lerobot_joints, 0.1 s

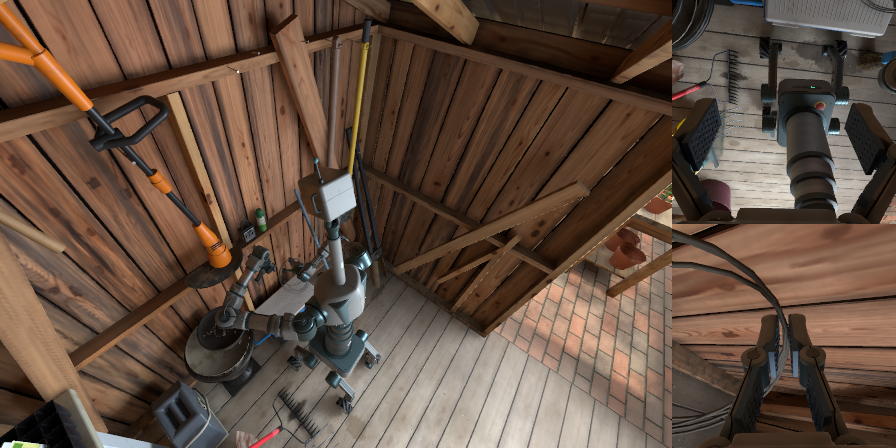R joints 68 31 -109 99 -13 -93 46, 565 -198 613, 86 -36 -36, 22 -37 90, 7. L joints 96 34 -67 115 -85 110 -99, 439 108 903, -1 0 -100, 0 -100 0, 96. Torso joints 206. Base. Camera -278 591 2241, 36 -57 -74, -81 -58 6
{"right_j1.pos": 67.8, "right_j2.pos": 31.3, "right_j3.pos": -108.6, "right_j4.pos": 99.1, "right_j5.pos": -12.6, "right_j6.pos": -93.1, "right_j7.pos": 45.5, "right_grip.pos": 8, "left_j1.pos": 95.6, "left_j2.pos": 33.5, "left_j3.pos": -67.3, "left_j4.pos": 115.0, "left_j5.pos": -85.4, "left_j6.pos": 109.6, "left_j7.pos": -98.6, "left_grip.pos": 100, "t1.pos": 206.0, "forward.pos": 0.0, "left.pos": 0.0, "turn_left.pos": 0.0}

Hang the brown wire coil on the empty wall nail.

{"right_j1.pos": 68.9, "right_j2.pos": 33.9, "right_j3.pos": -112.3, "right_j4.pos": 100.5, "right_j5.pos": -21.1, "right_j6.pos": -90.2, "right_j7.pos": 46.4, "right_grip.pos": 0, "left_j1.pos": 95.6, "left_j2.pos": 33.5, "left_j3.pos": -67.4, "left_j4.pos": 115.0, "left_j5.pos": -85.4, "left_j6.pos": 109.6, "left_j7.pos": -98.6, "left_grip.pos": 100, "t1.pos": 206.1, "forward.pos": -0.1, "left.pos": 0.0, "turn_left.pos": 0.0}
